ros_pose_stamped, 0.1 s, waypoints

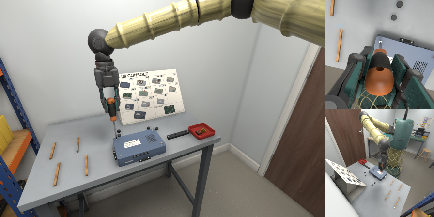R 835 -182 215, -1 1 -100, -46 -89 -1, 30. Base. Camera 329 110 472, 57 -70 -44, -77 -63 1
pose: {position: {x: 0.8350, y: -0.1819, z: 0.2149}, orientation: {x: -0.972, y: 0.235, z: 0.005, w: 0.005}}
gripper: {position: 0.0301}
base: {forward: 0.0000, left: 0.0000, turn_left: 0.000}

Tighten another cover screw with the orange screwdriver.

pose: {position: {x: 0.8357, y: -0.1811, z: 0.2106}, orientation: {x: -0.930, y: 0.367, z: 0.005, w: 0.005}}
gripper: {position: 0.0216}
base: {forward: 0.0000, left: 0.0000, turn_left: 0.001}
